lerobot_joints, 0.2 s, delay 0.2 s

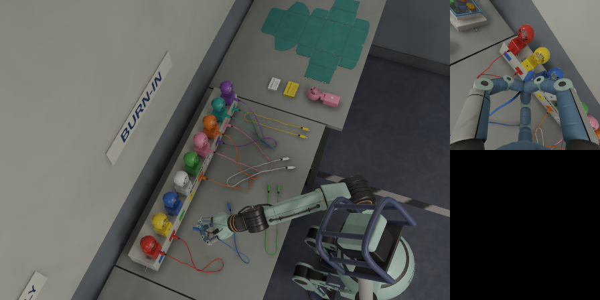R joints -37 -1 89 -37 33 117, 564 288 280, 75 25 -61, 40 -91 13, 0, tips 0 -9 133, 5 3 131, -8 6 133. Torso joints 53. Base. Camera 211 709 1868, 22 -42 -88, -92 -40 -4
{"j1.pos": -36.7, "j2.pos": -0.6, "j3.pos": 88.7, "j4.pos": -36.6, "j5.pos": 33.2, "j6.pos": 116.6, "grip.pos": 0, "thumb_x.pos": 0.0, "thumb_y.pos": -9.4, "thumb_z.pos": 132.6, "index_x.pos": 4.9, "index_y.pos": 2.6, "index_z.pos": 130.9, "middle_x.pos": -7.8, "middle_y.pos": 5.8, "middle_z.pos": 133.0, "t1.pos": 53.0, "forward.pos": 0.0, "left.pos": 0.0, "turn_left.pos": 0.0}

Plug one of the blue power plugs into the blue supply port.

{"j1.pos": -38.3, "j2.pos": 8.7, "j3.pos": 88.8, "j4.pos": -45.8, "j5.pos": 28.3, "j6.pos": 132.2, "grip.pos": 0, "thumb_x.pos": 0.0, "thumb_y.pos": -2.6, "thumb_z.pos": 128.2, "index_x.pos": -2.2, "index_y.pos": -1.4, "index_z.pos": 125.6, "middle_x.pos": 1.1, "middle_y.pos": -1.1, "middle_z.pos": 125.8, "t1.pos": 53.0, "forward.pos": -0.1, "left.pos": -0.1, "turn_left.pos": 0.0}
